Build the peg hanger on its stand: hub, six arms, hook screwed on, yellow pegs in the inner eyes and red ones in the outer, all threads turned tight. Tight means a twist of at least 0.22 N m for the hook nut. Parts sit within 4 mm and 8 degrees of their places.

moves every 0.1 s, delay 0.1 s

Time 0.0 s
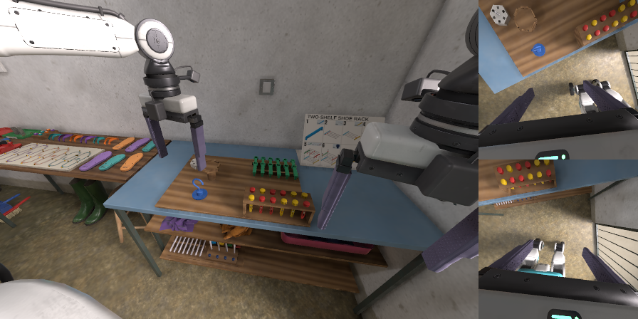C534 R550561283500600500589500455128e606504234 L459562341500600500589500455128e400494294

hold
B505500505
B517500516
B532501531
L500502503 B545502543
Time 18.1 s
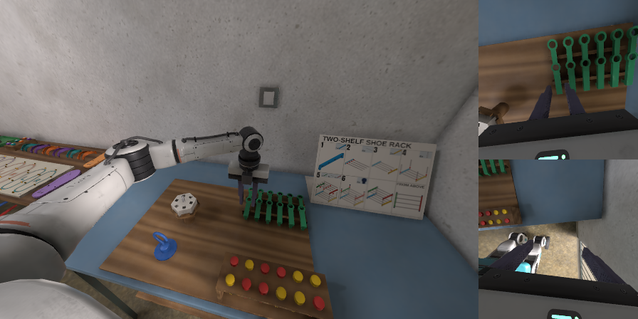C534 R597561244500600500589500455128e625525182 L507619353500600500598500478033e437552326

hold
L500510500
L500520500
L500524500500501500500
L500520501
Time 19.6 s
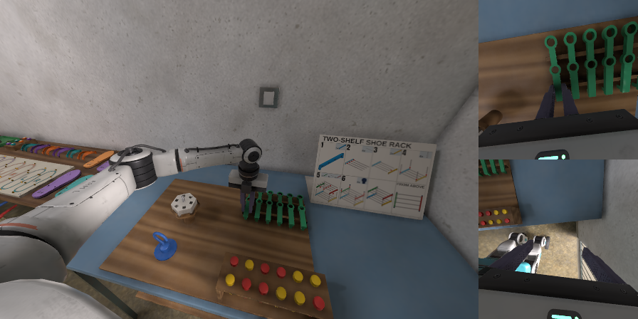C534 R597561244500600500589500455128e625525182 L507629353500600500597500477017e438556325

L499493500
L500481500
L499471500500503500500
L495468499500510500500
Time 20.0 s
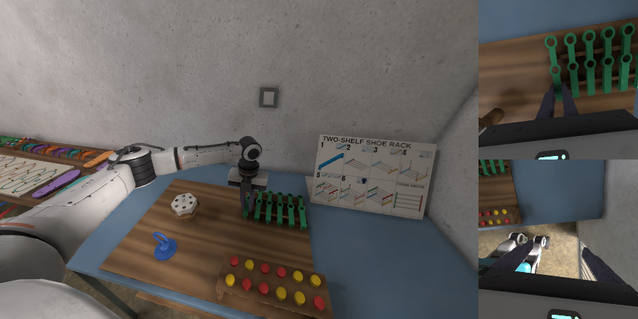C534 R597561244500600500589500455128e625525182 L507623353500600500597500477017e437554326

L484469497500523500500e484482501
L468470493499537500500
L455471490499546500500
L449474489500550500500
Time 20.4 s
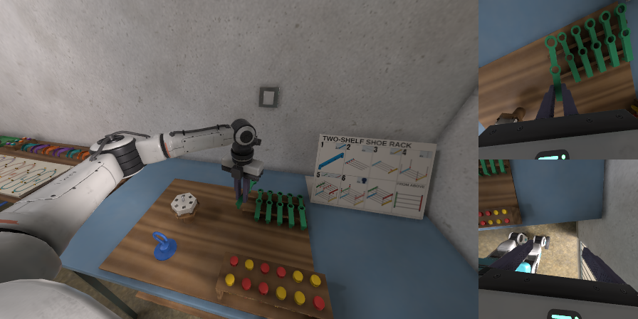C534 R597561244500600500589500455128e625525182 L494608351500600500573500432017e423547324

L447478489500552501500
L446479489499552501500
L450484490499547501500
L458491491500539501500e466494480
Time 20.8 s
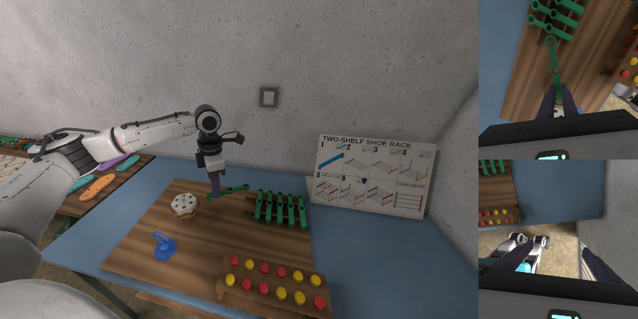C534 R597561244500600500589500455128e625525182 L473599347500600500514500401017e403543316

L471500493500527501500e477495485
L486507497499515500500
L496510500499506500500
L500508500
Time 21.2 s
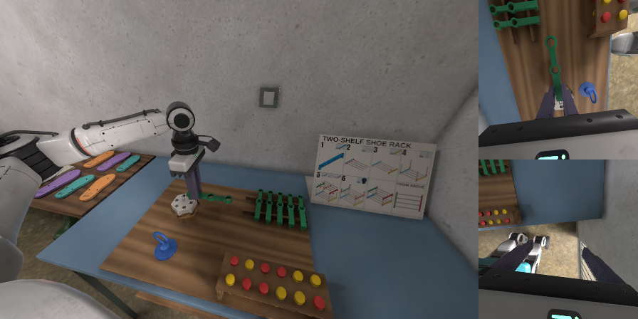C534 R597561244500600500589500455128e625525182 L463601344500600499478499402017e396543312

L501504500
L500502500
hold
hold
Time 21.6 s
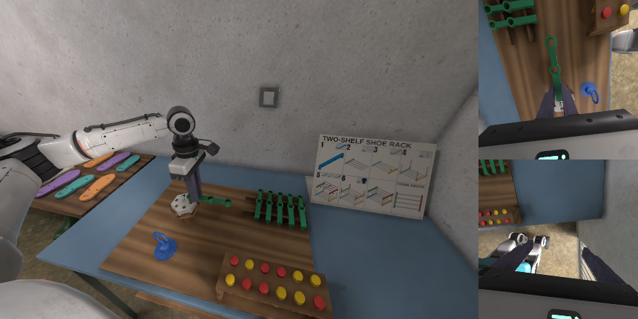C534 R597561244500600500589500455128e625525182 L463602344500600499478499402017e396543312

hold
L500500500500501500500
L500501500
L500503500500501500500
L500504500
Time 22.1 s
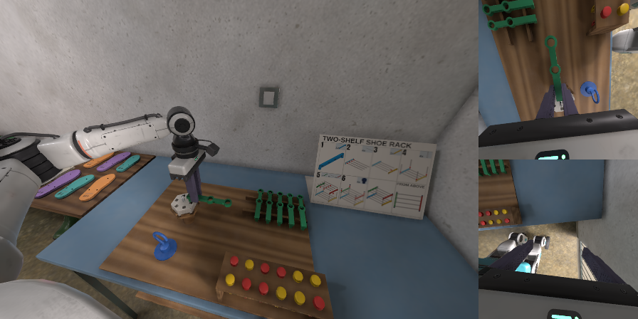C534 R597561244500600500589500455128e625525182 L463602344500600499477499403017e396543312

L500505500
L500507500
L500509500
L500509500
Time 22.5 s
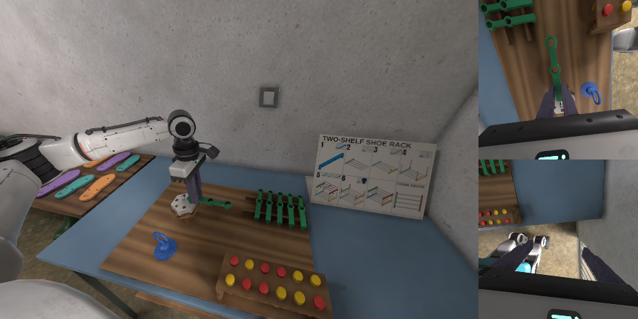C534 R597561244500600500589500455128e625525182 L463605344500600499477499403017e396544311

L499509500
L499508499
hold
L501501500
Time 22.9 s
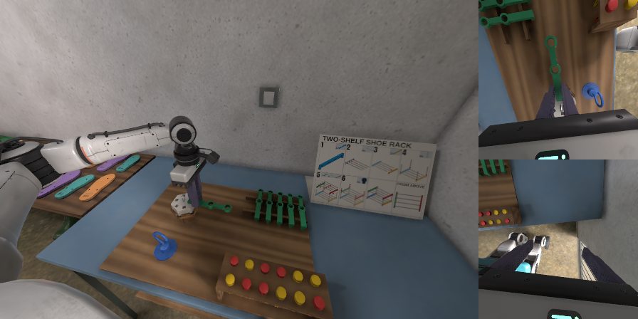C534 R597561244500600500589500455128e625525182 L463608344500600499477499403017e396545311

hold
hold
L500501500500500500516
hold
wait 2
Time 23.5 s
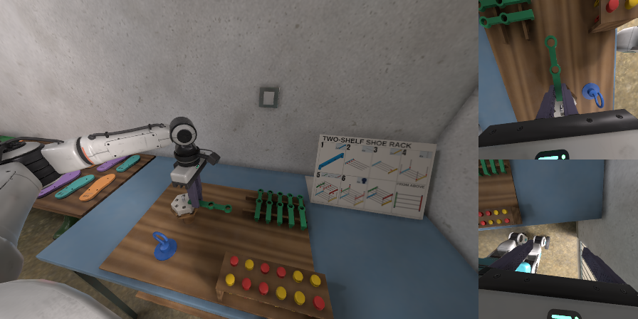C534 R597561244500600500589500455128e625525182 L463609344499600499477499403033e396545311

L500498500
L500489500
L502481501500498500500
L510481501500491500500
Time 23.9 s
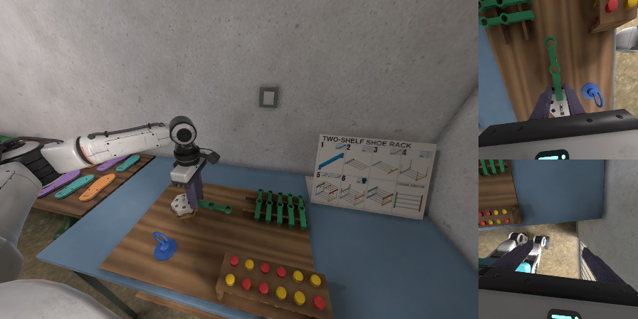C534 R597561244500600500589500455128e625525182 L463606344500600500478499403033e396544312

L522486503500482500500
L539494506500470500500
L554500508500460500500
L561505508500455500500e553501524
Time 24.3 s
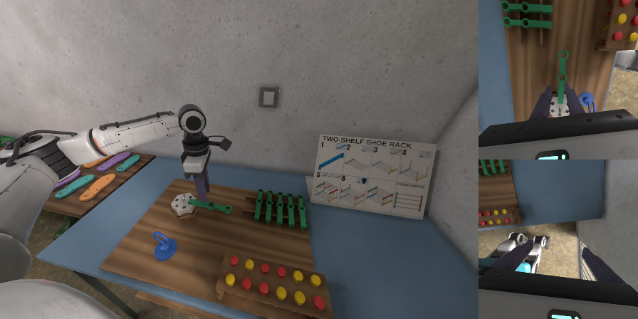C534 R597561244500600500589500455128e625525182 L479601346500600499521499402033e410544320

L563509508500453500500e557500520
L562513508501453500500
L560519508501453500500
L550527507501456499500
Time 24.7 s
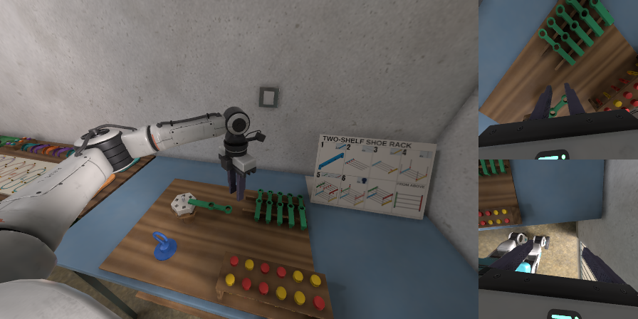C534 R597561244500600500589500455128e625525182 L503605349499600499574500432033e436546326

L537534505501462499500
L520537503501474499500
L507536502500485499500
L501531501e500512498
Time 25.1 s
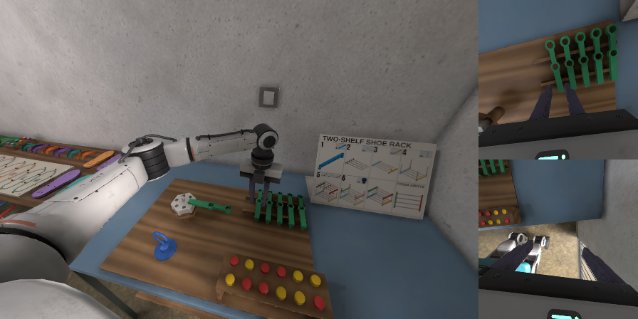C534 R597561244500600500589500455128e625525182 L517620351499600499597501475033e447554326

L499525500
L499514500501500500500
hold
hold
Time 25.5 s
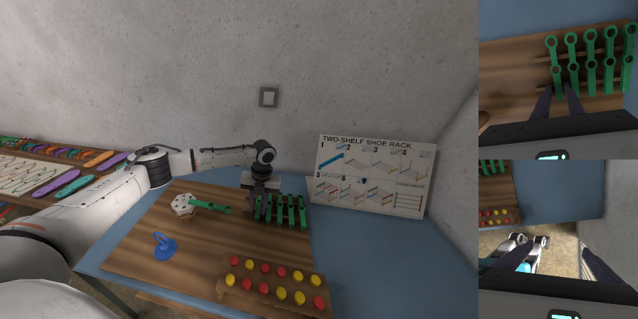C534 R597561244500600500589500455128e625525182 L517628351499600500598501478033e447556325

hold
L500500500500500500467
hold
hold
hold
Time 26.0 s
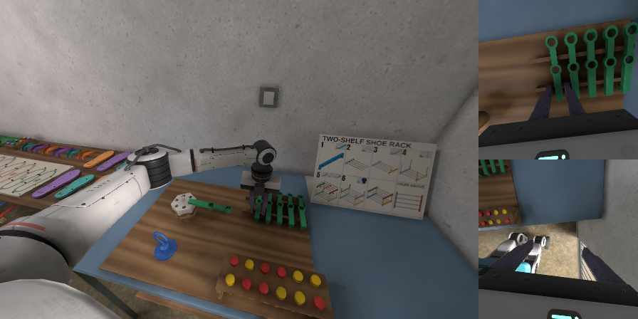C534 R597561244500600500589500455128e625525182 L517628351499600500598501478017e447556325

hold
hold
L500498500
L500486500
L499470501500498500500
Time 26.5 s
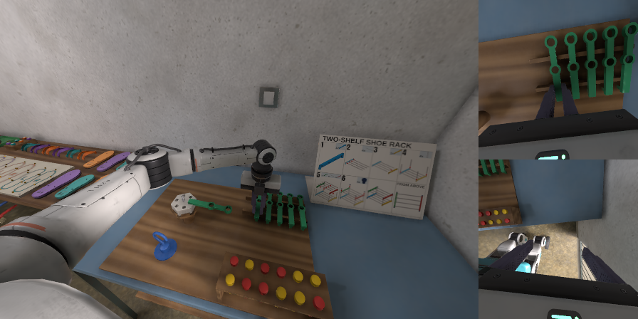C534 R597561244500600500589500455128e625525182 L517626351499600500598501478017e447555325

L496454500500490500500
L490443500500480500500e489475503
L477443500499474500500e478473502
L462450500499471500500
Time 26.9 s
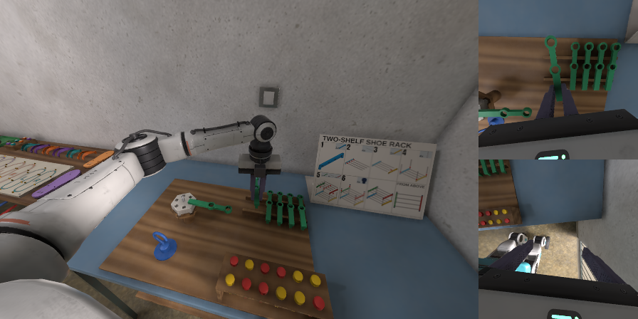C534 R597561244500600500589500455128e625525182 L512603351500600500600500504017e441545327

L448463499499470500500
L440475499499469501500
L436485499499469501500
L434493498499470501500
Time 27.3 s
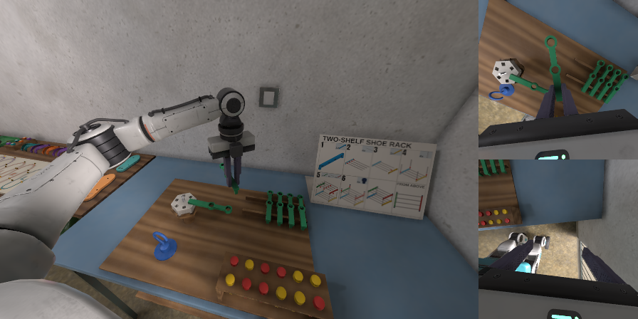C534 R597561244500600500589500455128e625525182 L487591351500600500587500549017e419541323

L433499498500470501500
L433502499500469501500e448498473
L433504499499469500500e451497468
L435507499499470500500
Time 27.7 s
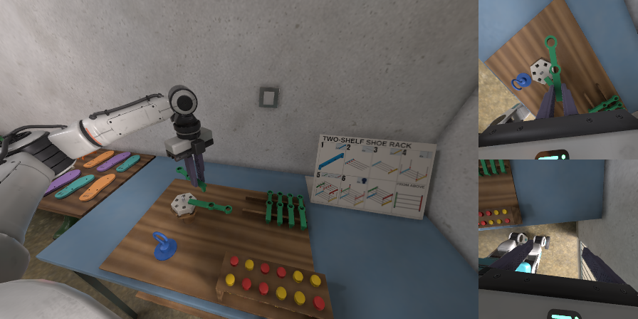C534 R597561244500600500589500455128e625525182 L457591351500600500555500583017e396541311

L443513499500473501500
L454518499500477501500
L472519499500485501500
L489518500500492500500
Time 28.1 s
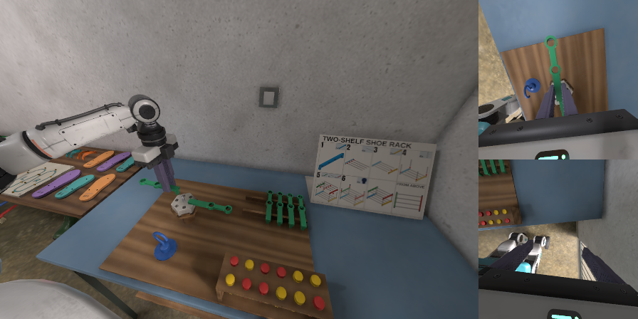C534 R597561244500600500589500455128e625525182 L437598350500600500524500597017e383542299

L498512501
L500506501
L500503500
L500502500
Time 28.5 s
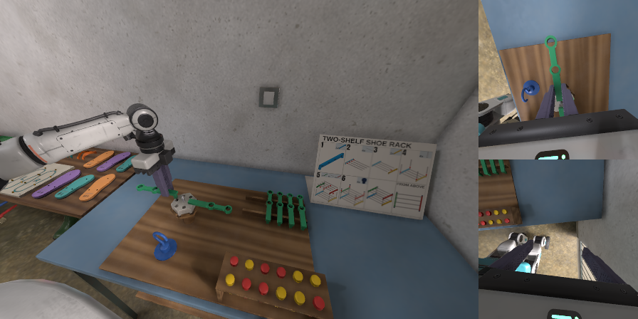C534 R597561244500600500589500455128e625525182 L437602350500600500522500598017e383542299

hold
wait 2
L501500499
L501501499
L500503499
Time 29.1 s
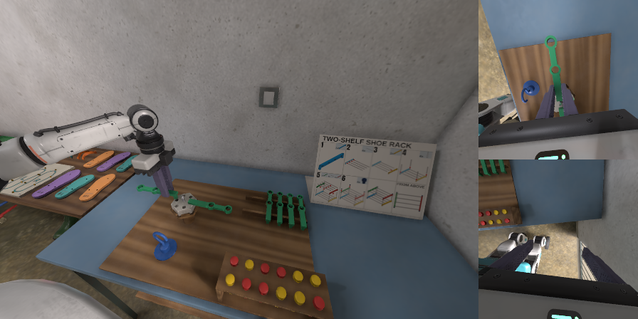C534 R597561244500600500589500455128e625525182 L437602350500600500522500598017e383543299

L500504500
L500505500
L500507500
L500509500
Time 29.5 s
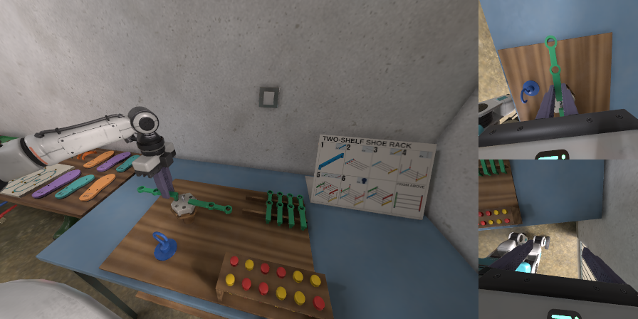C534 R597561244500600500589500455128e625525182 L437604350500600500522500598017e383543299

L500509500
L500509500
L500507500
L500504500
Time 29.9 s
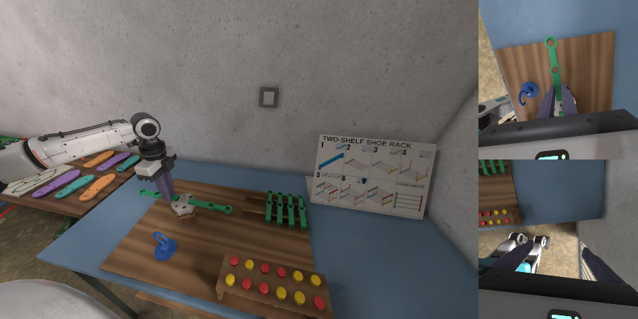C534 R597561244500600500589500455128e625525182 L437608350500600500522500598017e382543298

hold
hold
L500501500500500500516
hold
hold
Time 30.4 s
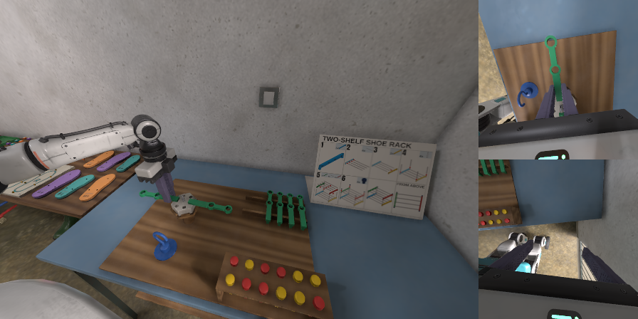C534 R597561244500600500589500455128e625525182 L437609350500600500522500598018e382543298

hold
hold
hold
L500493500500501500500
L500482500
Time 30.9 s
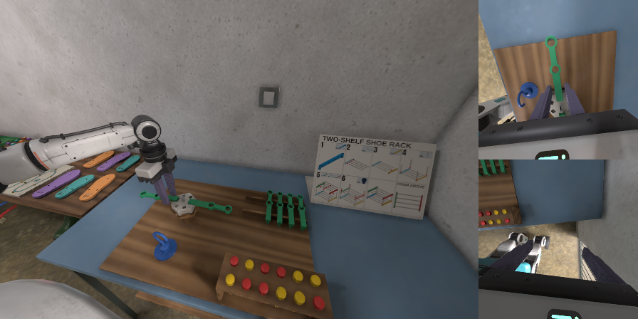C534 R597561244500600500589500455128e625525182 L437609350500600500522500598033e382543298

L508477500500505500500
L521479500500511500500
L537485500500519501500
L554492500500525501500e532499532
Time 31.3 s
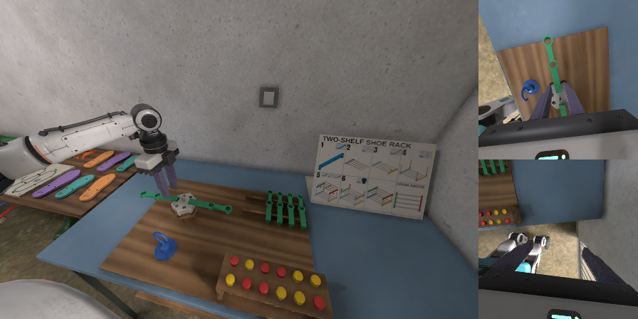C534 R597561244500600500589500455128e625525182 L443600350500600500534500594033e388543304

L565498500500529500500
L568500500500530499500
L568501499500530499500
L568501499500530500500
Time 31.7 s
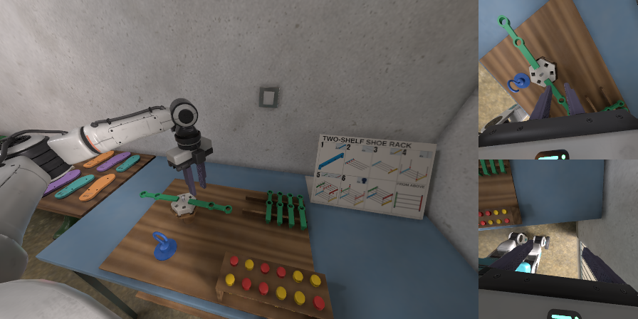C534 R597561244500600500589500455128e625525182 L471598350500600500571500571033e408544319

L568503500500530500500
L568506500500530499500
L567510500500530499500e559499511
L566516499501530499500
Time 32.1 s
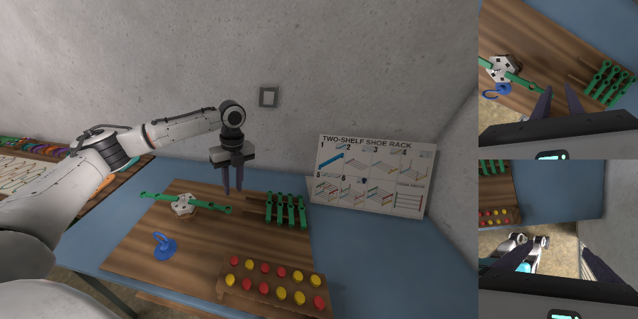C534 R597561244500600500589500455128e625525182 L501600349499600499595501531033e435544326

L560524500501529499500
L548535500500527499500
L532540500500522499500
L515541501501515499500
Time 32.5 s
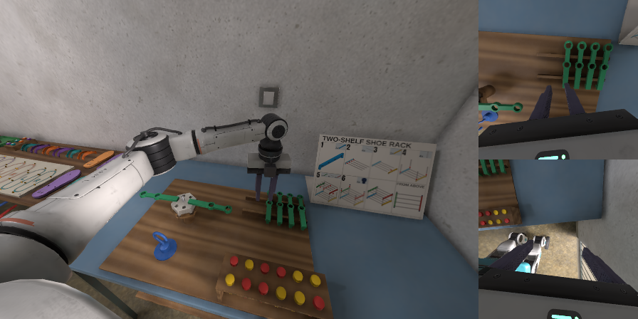C534 R597561244500600500589500455128e625525182 L525612349499600499599501489033e456550325

L504537501501508499500
L500531501
L500521501
L500510500
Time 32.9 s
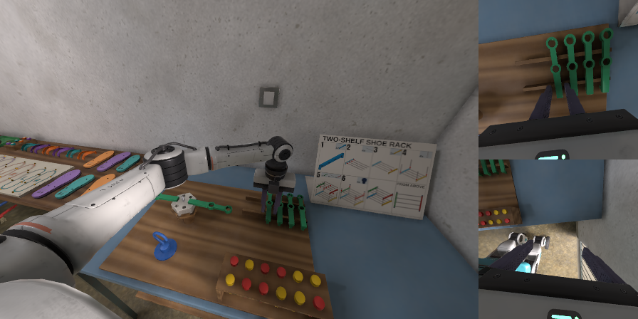C534 R597561244500600500589500455128e625525182 L527627349499600499598501478033e457556324

hold
hold
hold
hold
L500499500500500500467
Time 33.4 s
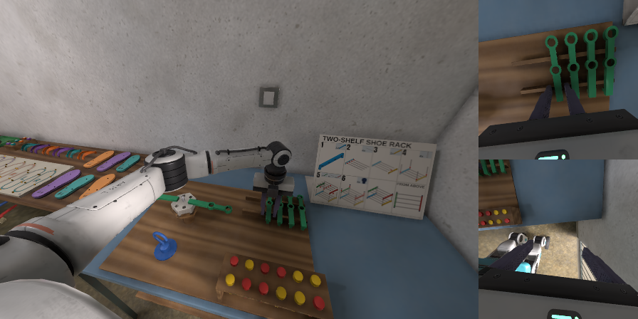C534 R597561244500600500589500455128e625525182 L527629349499600500598501479033e457557324

hold
hold
hold
hold
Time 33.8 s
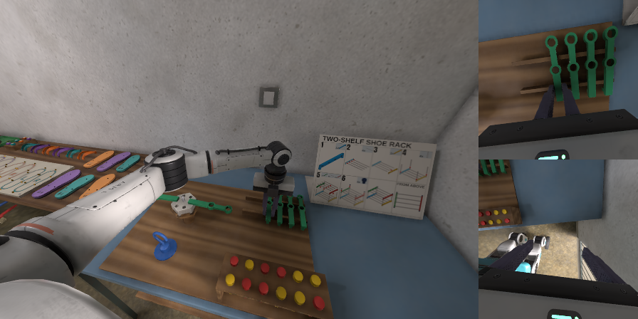C534 R597561244500600500589500455128e625525182 L527628349499600500598501479017e457557324

hold
L500498500
L500487500e498490502
L499473500500503499500
L496458499500517500500
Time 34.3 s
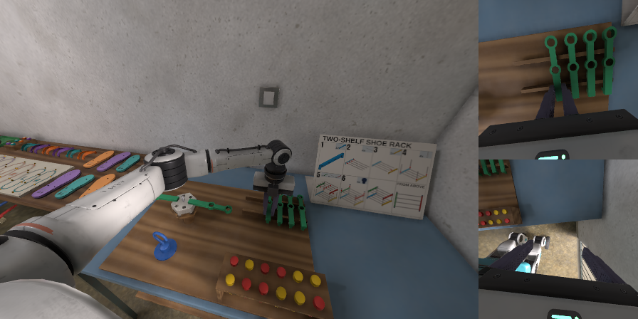C534 R597561244500600500589500455128e625525182 L527624349500600500598500478017e456553325

L490449498500532500500
L476452496500542500500
L461461492499548501500e463480504
L451472490499552501500
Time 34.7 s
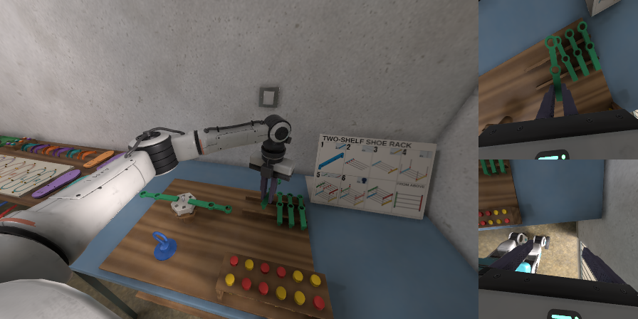C534 R597561244500600500589500455128e625525182 L517602347500600500567500426017e445544327

L445482489500553501500
L442490488500552500500
L441495488499552501500
L440499488499553501500
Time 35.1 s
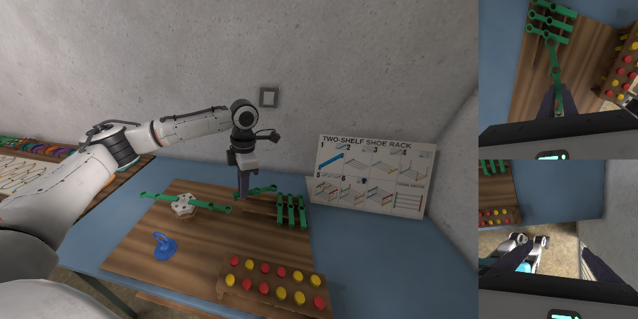C534 R597561244500600500589500455128e625525182 L496597343501600501504501400017e420543324

L440501488499553501500e446499478
L441502487499552501500e447497473
L442503488500551501500
R500500500 L448504489500547501500
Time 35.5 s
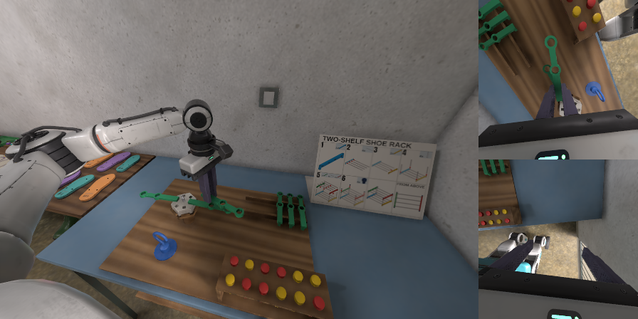C534 R597561244500600500589500455128e625525182 L470597337500600500431500428017e397542312

L457506491499539501500
L474508495499525501500
L489510498500512500500
L497508500
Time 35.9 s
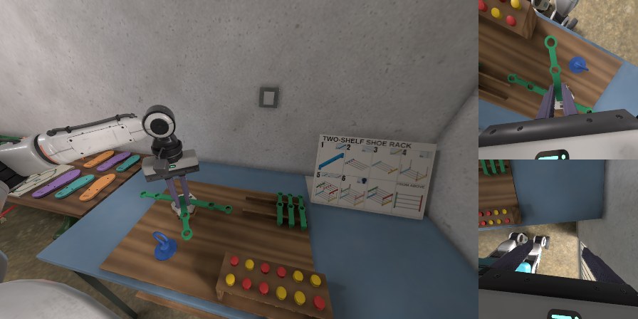C534 R597561244500600500589500455128e625525182 L454600334500600500405500470017e386542303

L500506500
hold
L500502500
hold
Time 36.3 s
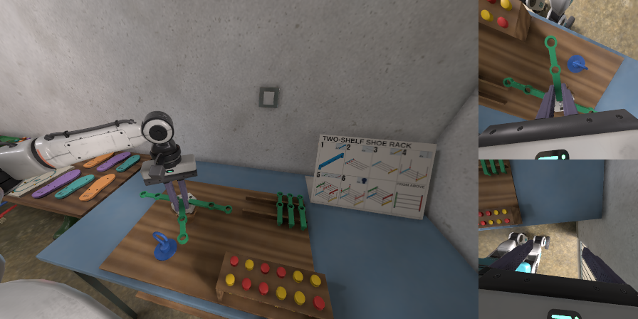C534 R597561244500600500589500455128e625525182 L454602334500600500405500470017e386543303

L500500500
hold
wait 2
L500501500500501500500
L500503500
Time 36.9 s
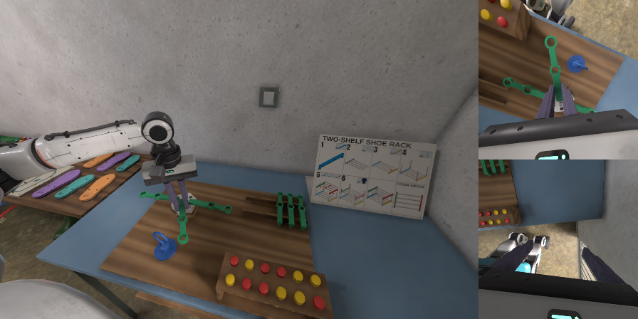C534 R597561244500600500589500455128e625525182 L454602334500600500404500471017e386543303

L500504500
L500505500
L500507500
L500509500
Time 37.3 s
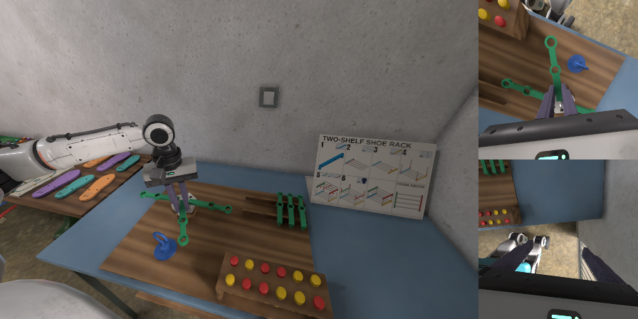C534 R597561244500600500589500455128e625525182 L454605334500600500404500471017e386543303

L500510499
L500509499
L500507500
L500504500
